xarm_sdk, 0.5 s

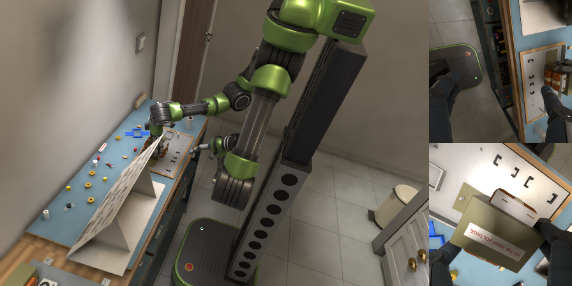R 463 25 82, -8 -2 -100, -59 81 3, 82, tips 0 -53 144, 12 47 148, -12 46 147. L 219 99 142, 34 0 -94, 90 -27 33, 126, tips 0 75 145, 12 -72 147, -12 -72 147. Base. Camera 135 1051 1021, 6 -78 -62, -95 -23 21
right.set_servo_cartesian([463.4, 25.0, 82.0, 178.4, -4.3, -143.6])
right.set_gripper_position(554)
right.move_thumb(0.0, -53.0, 144.5)
right.move_index(11.5, 46.5, 147.6)
right.move_middle(-11.5, 46.0, 147.0)
left.set_servo_cartesian([219.0, 99.4, 142.4, 160.5, -5.3, 75.0])
left.set_gripper_position(850)
left.move_thumb(0.0, 74.6, 145.4)
left.move_index(11.5, -72.2, 146.9)
left.move_middle(-11.5, -72.0, 146.9)
base.move(0.0, 0.0, 0.0)

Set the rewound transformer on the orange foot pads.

right.set_servo_cartesian([462.3, 24.2, 80.3, 178.9, -4.5, -143.6])
right.set_gripper_position(589)
right.move_thumb(0.0, -56.5, 144.4)
right.move_index(11.5, 49.7, 147.6)
right.move_middle(-11.5, 49.3, 147.0)
left.set_servo_cartesian([217.5, 99.2, 143.0, 160.5, -5.3, 75.0])
left.set_gripper_position(663)
left.move_thumb(0.0, 56.5, 144.9)
left.move_index(11.5, -55.1, 146.2)
left.move_middle(-11.5, -54.9, 146.2)
base.move(-0.1, 0.2, 0.0)
